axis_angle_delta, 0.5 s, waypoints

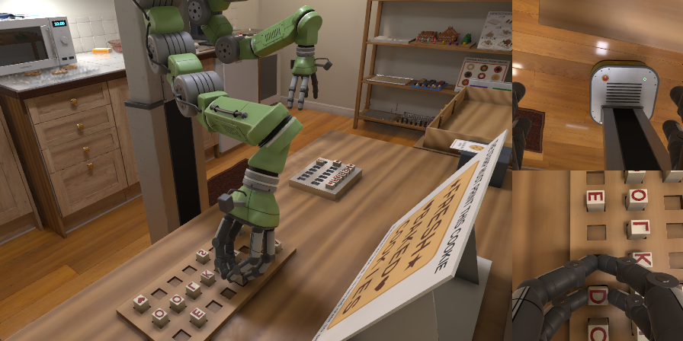R 513 -574 44, -8 -46 -88, -99 16 0, 0, tips 18 -6 147, 18 7 146, -18 16 146, -18 -16 147. L 344 181 127, 0 0 -100, 0 -100 0, 126, tips 18 74 147, 18 -74 147, -18 -74 147, -18 74 147. Base. Camera 773 -978 486, -42 78 -46, 89 46 -2

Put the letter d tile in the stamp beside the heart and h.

right position: 0.0 0.1 1.9; rotation: -0.64 -0.05 -0.77 0.1; thumb: 0.0 0.3 -0.2; index: 0.0 -0.5 -0.2; middle: 0.0 -0.6 -0.2; ring: 0.0 0.6 -0.2
left position: 0.0 0.0 0.0; rotation: -0.20 -0.98 -0.02 0.1
base: 0.0 0.0 0.0
